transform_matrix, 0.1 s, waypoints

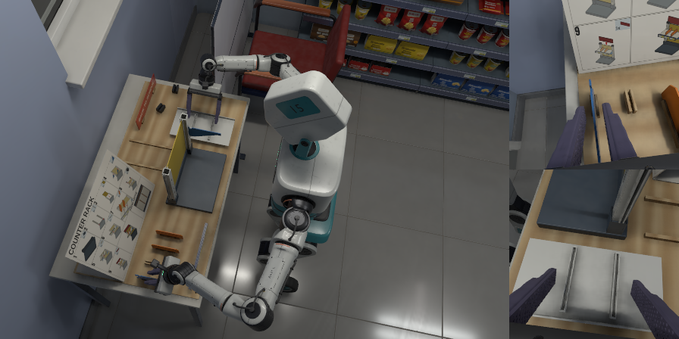R 503 -265 95, -1 50 -87, 100 1 0, 114. L 520 455 71, 57 1 -82, 2 -100 0, 26. Base. Camera 175 748 1792, 3 -43 -90, -98 -20 7
right matrix: -0.013 1.000 -0.007 0.503 0.867 0.014 0.498 -0.265 0.498 0.000 -0.867 0.095; gripper: 0.114
left matrix: 0.821 0.015 0.571 0.520 0.010 -1.000 0.012 0.455 0.571 -0.004 -0.821 0.071; gripper: 0.026
base: 0.000 0.000 0.000

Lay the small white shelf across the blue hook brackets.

right matrix: -0.007 1.000 -0.006 0.503 0.862 0.009 0.507 -0.265 0.507 -0.001 -0.862 0.095
left matrix: 0.817 0.018 0.577 0.521 0.013 -1.000 0.013 0.455 0.577 -0.003 -0.817 0.066
